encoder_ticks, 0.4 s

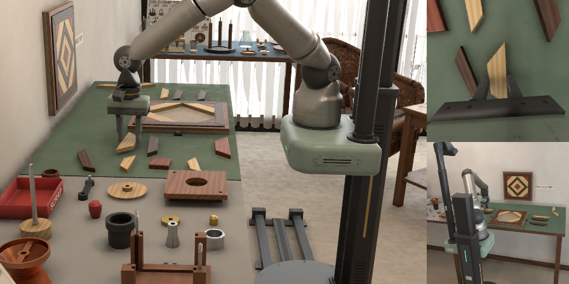R joints -36 45 -31 91 27 52 91, 591 150 26, 0 0 -100, 100 -10 0, 38. Torso joints 452. Base. Camera 370 1724 569, -1 -94 -33, -100 0 3
1638,2562,1700,3083,2360,2635,3084,38,452,0,0,2048

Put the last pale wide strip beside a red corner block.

1615,2507,1657,3131,2357,2652,3098,28,452,0,0,2048
